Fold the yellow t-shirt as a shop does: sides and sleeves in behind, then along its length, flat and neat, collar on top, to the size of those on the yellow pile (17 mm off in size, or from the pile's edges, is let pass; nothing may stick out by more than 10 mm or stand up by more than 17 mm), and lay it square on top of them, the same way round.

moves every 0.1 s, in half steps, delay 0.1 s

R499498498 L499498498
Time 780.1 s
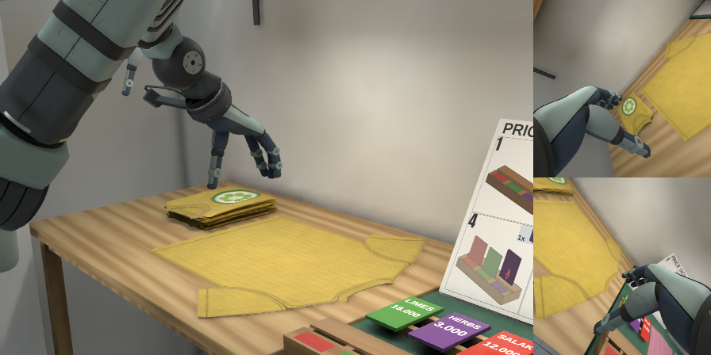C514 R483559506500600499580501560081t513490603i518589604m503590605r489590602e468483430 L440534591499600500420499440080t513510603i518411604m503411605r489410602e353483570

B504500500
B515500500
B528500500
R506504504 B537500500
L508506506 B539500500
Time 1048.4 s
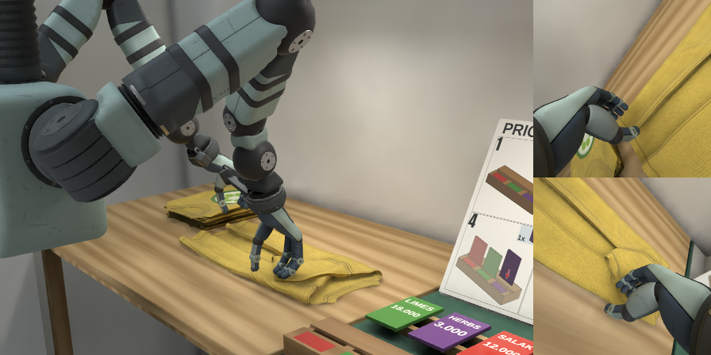C514 R491607536463592492584538539032t512517605i517562605m503562605r489562602e499502486 L475596599500600500413500451032t513483604i518438605m503438605r490438602e423484587

R492494494502498499500
R494488494501494497500
R494482494503492495500
R496480495503490495500
R499480496503488495500
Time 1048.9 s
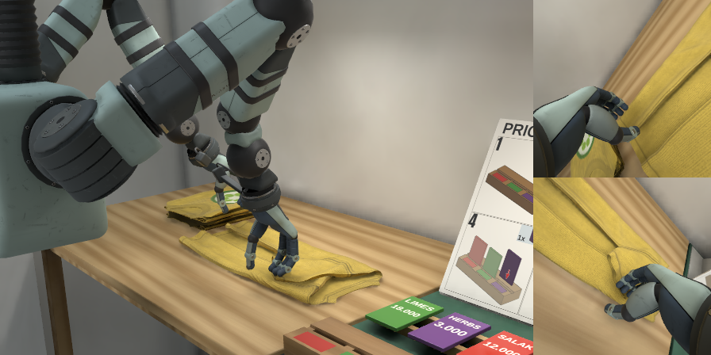C514 R489605535465593491583536543032t512517605i517562605m503562605r489562602e498500484 L476596599500600500413500451032t513483604i518438605m503438605r490438602e423484587

R504482494502488493500
R513484494503486490500
R520486491504484488500
R524486490504484486500
R530484488505482484500
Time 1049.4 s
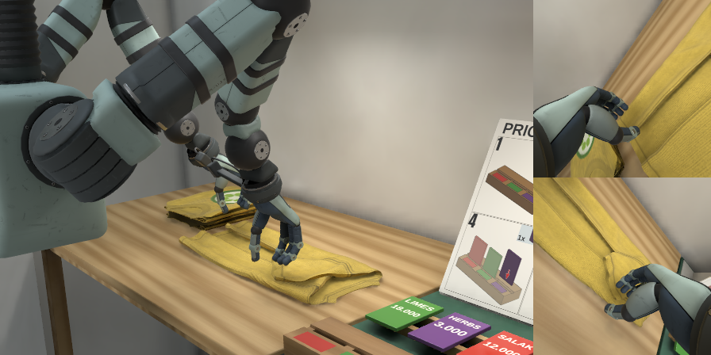C514 R492600534473596490579528554032t512517605i517562605m503562605r489562602e497497480 L475596599500600500413500451032t513483604i518438605m503438605r490438602e423484587

R535484486505480484500
R544486485506480481500
R544488485506480481500
R526492489504488488500
hold
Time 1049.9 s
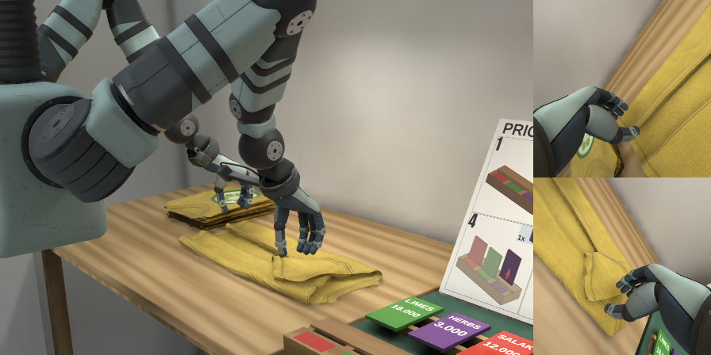C514 R503597531491599492571512569032t512517605i517562605m503562605r489562602e498496470 L475596599500600500413500451032t513483604i518438605m503438605r490438602e423484587

hold
hold
R498500501
R499500498 L499498498
R499498492e505508490 L501498491502502499500 B501501503
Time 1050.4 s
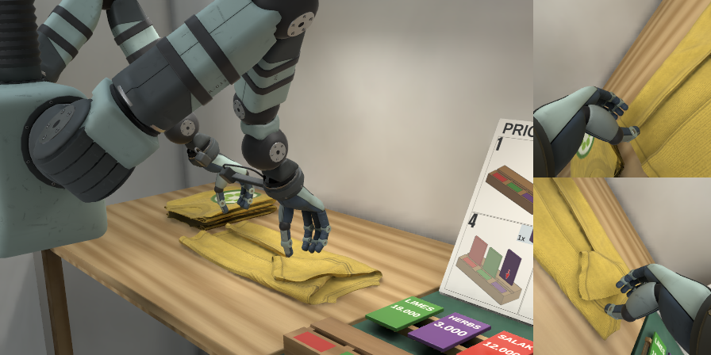C514 R504597530493599492570511570032t512517605i517562605m503562605r489562602e499496468 L475596599500600500413500451032t513483604i518438605m503438605r490438602e423484587

R498498482500502500500 L505498484502504499500 B503502507
R497500472500504500500 L509500476500504500500 B505503512
R499500465500506500500 L514500472500506500500 B506504515
R499498460500508500500 L516500467500508500500 B506505518
R497498454500508500500 L514498461500508500500 B507506519
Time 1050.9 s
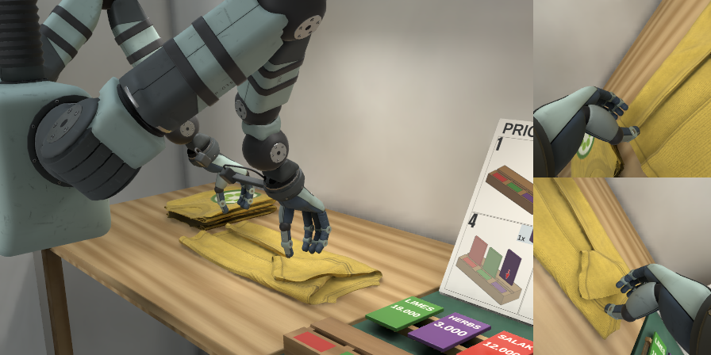C514 R504597530492599493570511571032t512517605i517562605m503562605r489562602e501497468 L476596599500600500413500451032t513483604i518438605m503438605r490438602e424484586

R497498454500508500500 L514498461500506500500 B507505519
R499500460500506500500 L514498466500506500500 B507505517
R498500469500504500500 L512500473500506500500 B505504514
R497498478500504500500 L506500481 B504503510
R498498488 L501498489
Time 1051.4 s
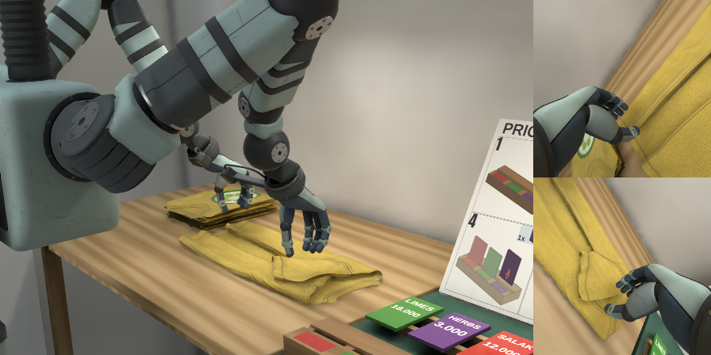C514 R504597531492599493570511571032t512517605i517562605m503562605r489562602e505497470 L476596599500600500413500451032t513483604i518438605m503438605r490438602e424484587

hold
hold
hold
hold
L498500501i500499500m501499500r500499500
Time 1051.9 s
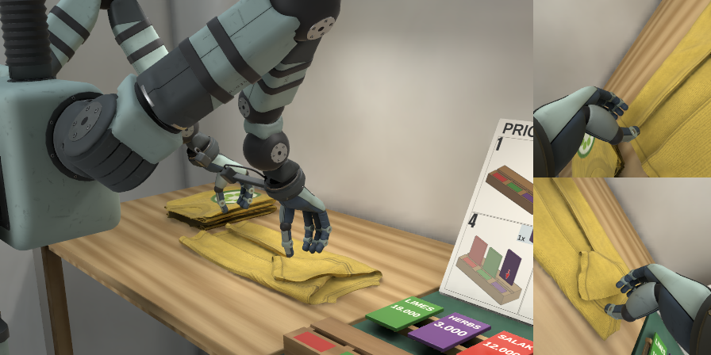C514 R504597530492599493570510571032t512517605i517562605m503562605r489562602e505497469 L475596599500600501413500451032t513483604i518438605m503438605r490438602e424484586

R499498498500494500500t500497500i500503500m500503500r500503500 L503498495500504500500t500503500i500497500m501497500r500497500
R498498494501490497500 L509494489500510500500
R499498492501486497500 L513494483500512500500m500498500
R499498490502484499500 L515494482500512500500
R501500491502484499500 L516496480500514500500
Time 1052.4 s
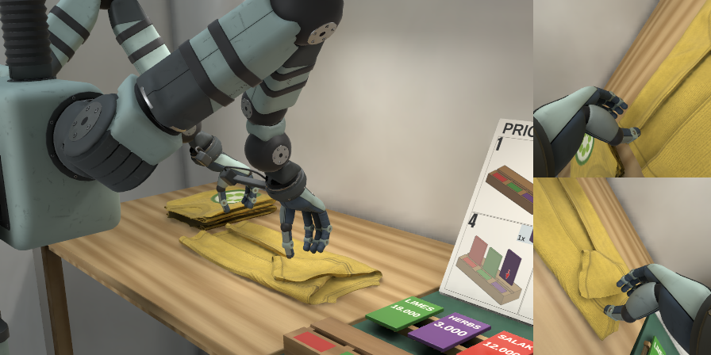C514 R505597529494600493565510575037t512514605i517564605m503564605r489564602e506499465 L477596597500600500410500456037t513486604i518436605m504435606r490435602e424484586

R501500489501484497500 L518496479500516500500
R501498489499482498500 L518494479499516498500
R499498490500480500500 L520494477499516498500
R501500489502480499500 L521496474500516500500
R501500489501480497500 L524496471500518500500
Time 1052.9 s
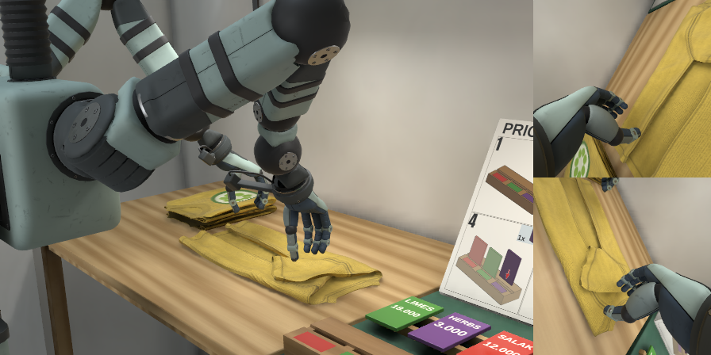C514 R505597527495600493552508585038t512514605i517564605m503565605r489565602e506504454 L483595591500600500405500469038t513486604i518435605m504435606r490435602e425485586

R501500489501480497500 L526496470500518500500
R499500490502480499500 L526496470500518500500
R499498492502480499500 L527498468500520500500
R501498491501480497500 L526498466500520500500
R501500489501480497500 L528498465497520499500
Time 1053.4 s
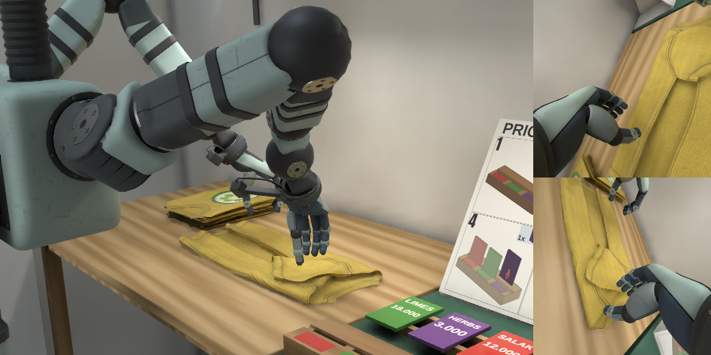C514 R506597524498600494534506594038t512514605i517564605m503565605r489565602e505510444 L491594583500600501401500486038t513486604i518435605m504435606r490435602e428487584

R499500490502480499500 L530498464497520499500
R499500492502480499500 L531498462500520500500
R499500492502482499500 L531498462502520499500
R500500494502482499500 L533500459499520498500
R498500494502482499500 L534500457499522498500
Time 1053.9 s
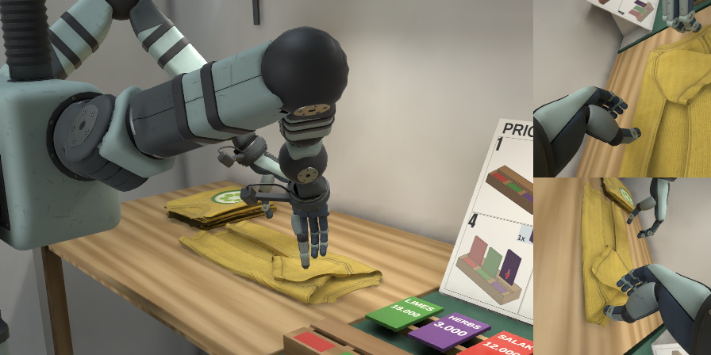C514 R507597521500600496516504599038t512514605i517564605m503565605r489565602e503516437 L500594573500600500400500505038t513486604i518435605m504435606r490435602e432490581

R498502494500484500500 L535500454499522498500e523526494
R498502494500486500500 L538504451499522498500e523534507
R499502496500484500500 L540504449499522496500e527536504
R499504496502484499500 L540506449498522494500e526538502
R498506494502486499500 L540506449498522494500e527542504
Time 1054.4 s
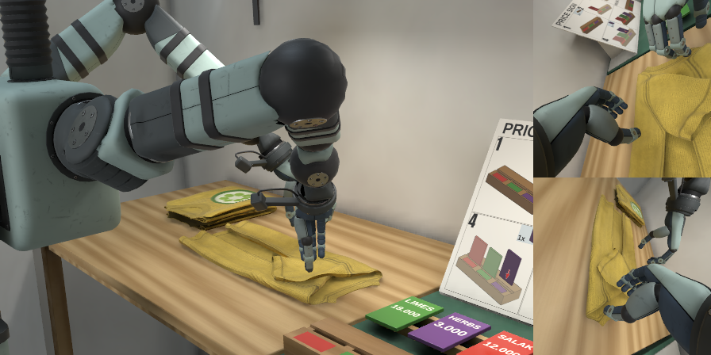C514 R507598520500600497500503600038t512514605i517564605m503565605r489565602e502518435 L511595560502600499404502526038t513486604i518435605m504435606r490435602e438497581

R498506494500488500500 L538508451498520494500e527546504
R499506496500488500500 L534508457499518496500e524546502
R499506496502488499500 L531508460499516496500e522546501
R497506497502488499500 L526508464499514496500e520542497
R497508497500488500500 L523508467499512498500e518538492
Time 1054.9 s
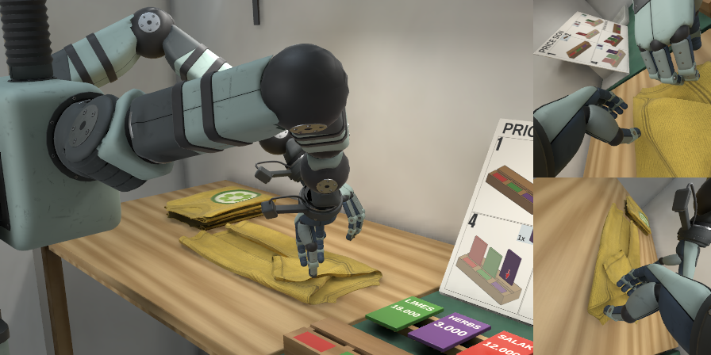C514 R507600519500600499488501599038t512514605i517564605m503565605r489565602e502520434 L522597547505600497410506544038t513486604i518435605m504435606r490435602e444508581

R497508499500490500500 L519510475499508498500e518536490
R497508499500490500500 L516510480500506500500e515536493
R497508499500490500500 L513510481500506500500e514534491
R499508498500492500500 L511512484500504500500e513532489
R497506499502494499500 L509512484501504502500e511530488
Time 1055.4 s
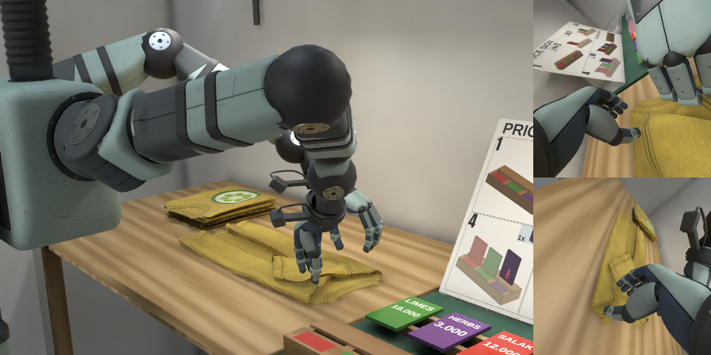C514 R507603518500600499478501597038t512514605i517564605m503565605r489565602e503520436 L528601540506600497414507551038t513486604i518435605m504435606r490435602e448517579

R497506499502494499500 L508512487501504502500e510528486
R497508499500494500500 L507512489501504502500e508524485
R497506499500494500500 L506512492503502501500e508522485
R498504501 L502510493e507520489
R498504501500498500500 L500508494
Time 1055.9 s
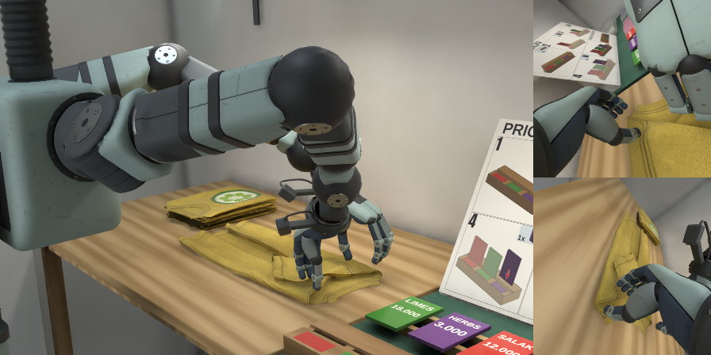C514 R507605518500600500472500596038t512514605i517564605m503565605r489565602e504520437 L531604536503600498416504554038t513486604i518435605m504435606r490435602e451524576

R496502501500498500500 L499504498500500500500
hold
L497498499
R497498499
hold
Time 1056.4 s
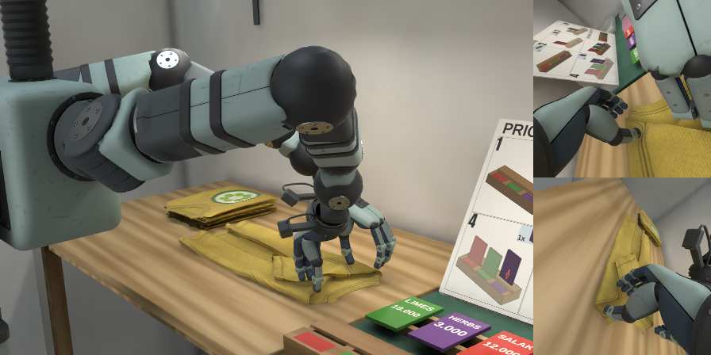C514 R507606518500600500471500596038t512514605i517564605m503565605r489565602e505520438 L532606535503600498416504554038t513486604i518435605m504435606r490435602e451525575

R497504499 L496504501501500502500
R497508499 L496508501
R499512498 L498512501
R499514498502500499500 L498514501503500501500
R499516496 L496516501
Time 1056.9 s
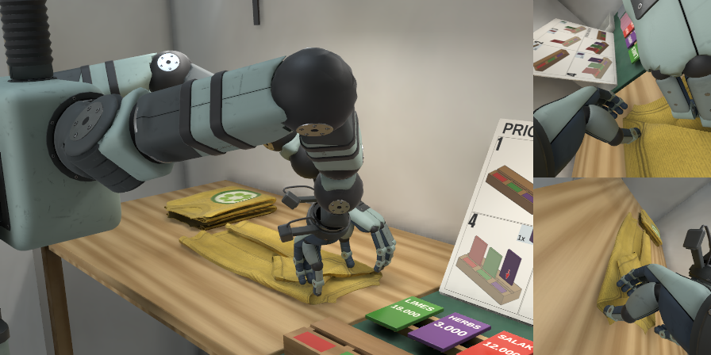C514 R508608518500600500471500596038t512514605i517564605m503565605r489565602e505521438 L532608535502600498416503554038t513486604i518435605m504435606r490435602e452527574

R499514496 L498514501501500502500
R497512497501500502500 L497512499501500502500
R497510499 L496510499e503518497
R497508499500500500500 L496506501e504516499
L496504501501500502500e500512500
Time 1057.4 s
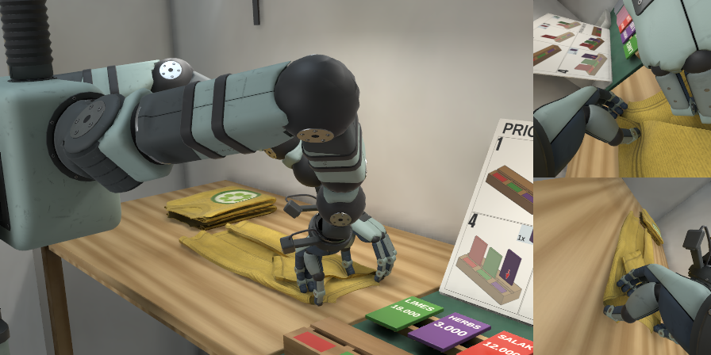C514 R508611517499600502471498596038t512514605i517564605m503565605r489565602e506522438 L532611535500600500416501554038t512486604i518435605m504435606r490435602e452530573

R499506496
hold
Rt500503500i500499500m500499501r500498500 Lt500498500i500501500m500502499r500502500
R497506499t500506500i500496500m500496501r500495500 L496502501t500495500i500505500m500505500r500505500
R496506501 L494502502m500505500
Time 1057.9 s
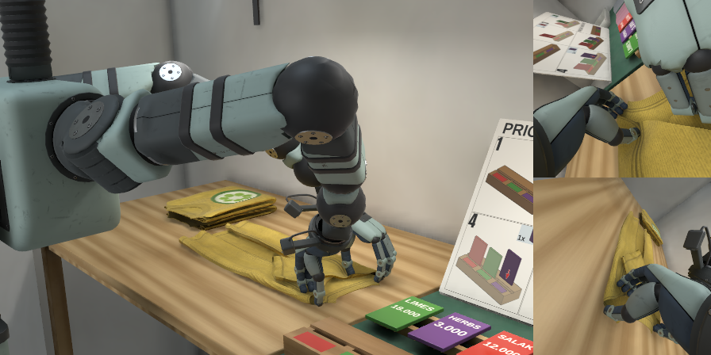C514 R508611517500600502470498595037t512515605i517564605m503564605r489564602e505523438 L531612535500600500416500554037t512485604i518436605m504436605r490436602e452531573

R497506503t500505500i500496500m500495500r500495500 L495502504i500505500m500505500r500505500
R496506501t500505500i500496500m500495500r500495500 L494502502t500496500i500505500m500505500r500506500
R496506501i500496500m500495500r500495500 L494502502m500505500r500506500
R496506501t500504500i500496500r500495500 L494502502t500496500i500505500m500505500r500506500
R496506501t500504500i500496500m500496500r500495500 L495502504t500496500i500505500m500505500r500506500
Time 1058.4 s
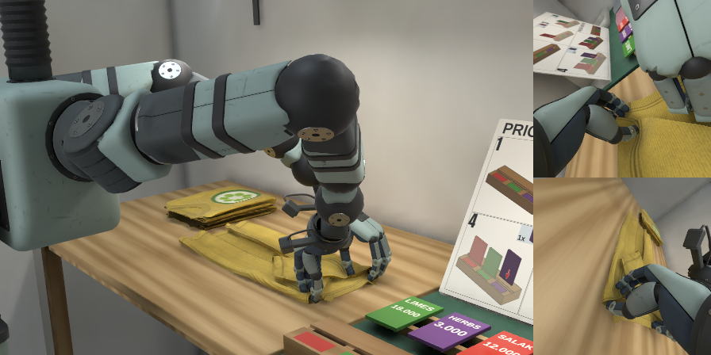C514 R507611519500600502470498595023t512522605i517558605m503558605r489556602e506522439 L530611536499600500416500554025t512481604i518443605m504444605r490444602e452530574

R496506501t500504500m500496501r500495500 L495504504t500496500i500505500m500505500r500506500
R496506501t500505500i500496501m500496501r500495500 L494504502t500496500i500505500m500505500r500506500
R496506501t500505500m500496501r500495500 L492502503t500495500i500505500m500505500r500506500
R496506501t500505500i500496500m500495500r500495500 L493504504t500495500i500505500m500505500r500506500
R496506501t500506500i500494500m500495500r500495500 L495504504t500495500i500506500m500505500r500506500
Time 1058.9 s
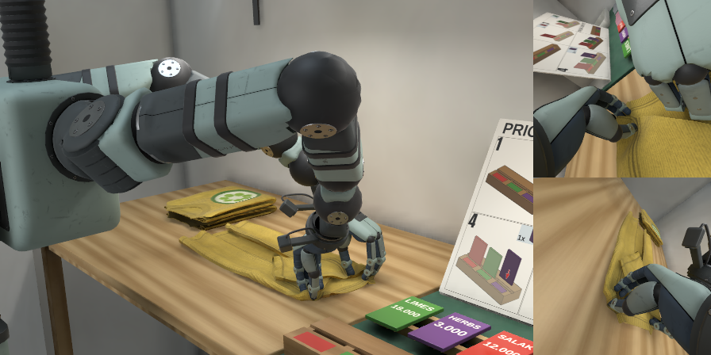C514 R507611520500600502470498595013t512527605i517553606m503553605r489549602e507522441 L530611537500600500416500554014t512477604i518450606m504451606r490453603e452530575

R496508501t500506500i500494500m500494500r500495500 L495504504t500495500i500506500m500506500r500506499
R496506501t501507499m500495500r500494500 L495504504t500495500i500506500m500506500r500506499
R498508501t501508499i500494500m500495500r500494500 L492504503t500494500i500506499m500506499
R496508501t501508499i500493499m500495500r500494500 Lt500494500i500506498m500506499
Rt501507499i500493499m500495500 L497504503t500493500i500505498m500505499
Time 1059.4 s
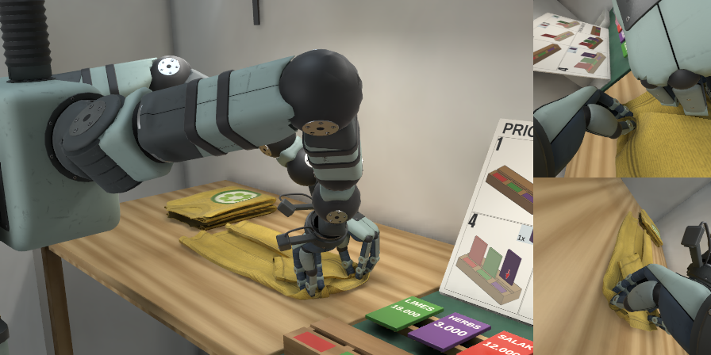C514 R507611521500600502470498595001t512533605i517547606m503546605r489541603e507521442 L529611537500600500416500554002t512472605i518458605m504458606r489461602e452529576

Rt501506499i500495499m500494500 L497504503t501495499i500502499m500502499
Rt501503499i500498499m500494499 Lt502482494i499508497m500505497
Rt502513496i499493497m501497498 Lt504469485i497516492m501510494
Rt504529488i498484493m501493495 Lt506460476i497522487m502513492
Rt506542478i498478489m502489494 Li496522487m502514492
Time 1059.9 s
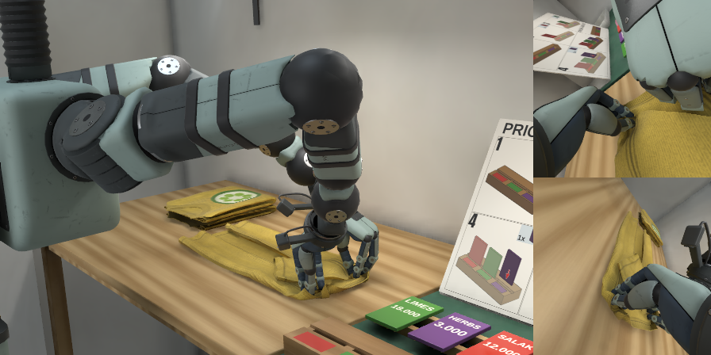C514 R506611522500600502470498596000t512532606i517543606m503542606r489538602e508521442 L528611537500600500416500554000t513469605i519460605m503459606r489461602e452529576

Rt507544474i497476487m501488493
hold
hold
hold
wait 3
R497502497t506541475 L496498501499500496500
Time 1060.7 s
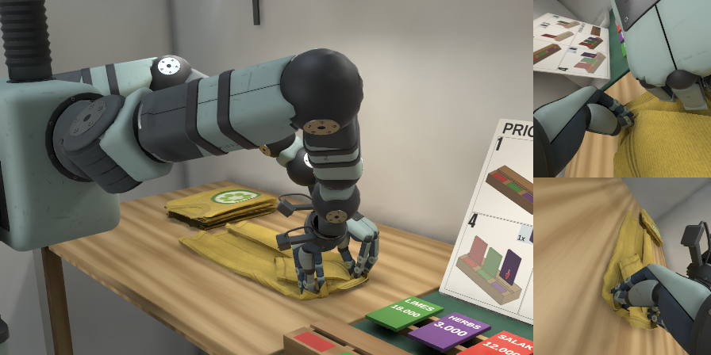C514 R507611521500600502471498596000t513536605i519543606m504542605r489538602e507521442 L529611537500600500416500554000t513467604i518459605m503460606r489461602e452529576

R497498497 L496494501496500495500
R497494499498498501500 L498490501496502495500
R496488499497498499500 L498486501496502493500
R497484499 L497484499495502491500
R497484497 L497482499495502491500
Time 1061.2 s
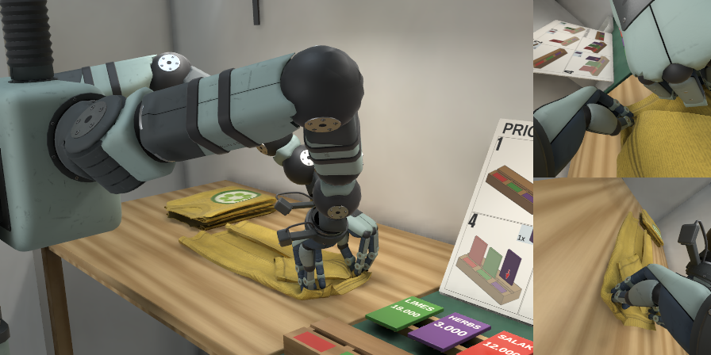C514 R507609521500600500470500595000t513536605i519544606m504542605r489538602e507520442 L529609537505600497417506555000t513467604i518459605m503460606r489461602e451527579

R499486496500498500500 L499484496495502491500
R501486496 L501488496495500491500
R503488495498498501500 L503490497496500493500
R502490493 L503488495494502494500
R503490490499498498500 L504488492493502492500
